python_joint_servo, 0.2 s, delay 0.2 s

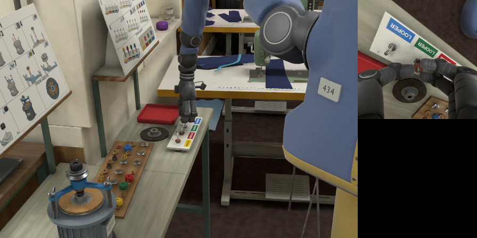R joints 27 124 -119 108 3 14 7, -59 -861 51, 11 2 -99, 37 93 6, 8, tips 0 -17 159, 15 14 160, -15 14 161. Torso joints 745. Base. Camera 1063 538 936, -55 -71 -44, -78 63 -4
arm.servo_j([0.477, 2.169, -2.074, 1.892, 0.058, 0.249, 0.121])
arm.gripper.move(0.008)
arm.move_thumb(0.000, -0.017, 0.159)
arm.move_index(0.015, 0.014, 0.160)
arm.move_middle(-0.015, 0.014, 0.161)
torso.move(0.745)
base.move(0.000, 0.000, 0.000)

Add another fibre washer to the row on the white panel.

arm.servo_j([0.495, 2.133, -2.101, 1.874, 0.073, 0.230, 0.125])
arm.gripper.move(0.000)
arm.move_thumb(0.000, -0.014, 0.157)
arm.move_index(0.015, 0.011, 0.158)
arm.move_middle(-0.015, 0.012, 0.160)
